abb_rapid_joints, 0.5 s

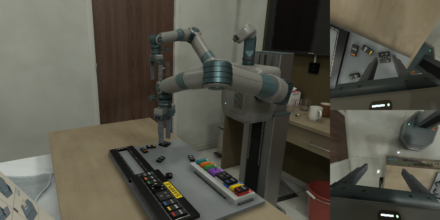R joints 11 125 -3 117 124 -83 21, 383 -502 255, 0 0 -100, 0 100 0, 128. L joints 107 16 -110 105 -77 72 30, 541 5 51, 0 0 -100, -82 -58 0, 56. Torso joints 582. Base. Camera 1018 1086 545, -39 -88 -28, -92 40 1
T_ROB_R: MoveAbsJ [11.2,124.6,-3.4,117.4,124.5,-82.6,20.6], vmax, fine, tool0;
T_ROB_R: g_MoveTo 128.0;
T_ROB_L: MoveAbsJ [106.9,15.7,-109.6,104.9,-77.4,71.6,29.8], vmax, fine, tool0;
T_ROB_L: g_MoveTo 56.0;
Set_torso [581.9];
Set_base [0.0,0.0,0.0];

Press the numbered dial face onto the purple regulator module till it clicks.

T_ROB_R: MoveAbsJ [11.1,124.6,-3.4,117.3,124.5,-82.6,20.6], vmax, fine, tool0;
T_ROB_L: MoveAbsJ [105.8,15.6,-110.3,105.1,-78.7,70.7,30.2], vmax, fine, tool0;
Set_base [0.0,0.1,0.0];
